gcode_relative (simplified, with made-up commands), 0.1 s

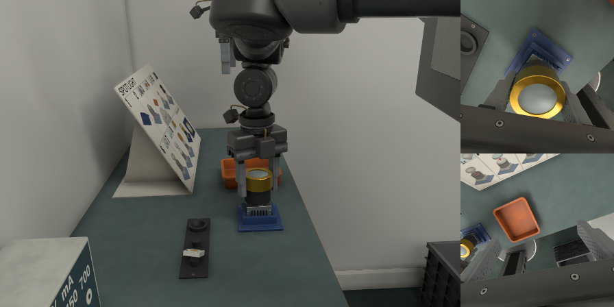R 528 -378 279, 0 0 -100, 0 -100 0, 110. L 441 -90 75, 0 0 -100, -87 -50 0, 59. Base. Camera 400 617 414, 12 -93 -35, -99 -12 -3

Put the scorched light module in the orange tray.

T2 G91 G1 X-0.2 Y0.5 Z0.6 A0.1 B-0.2 C5.3 S49.4
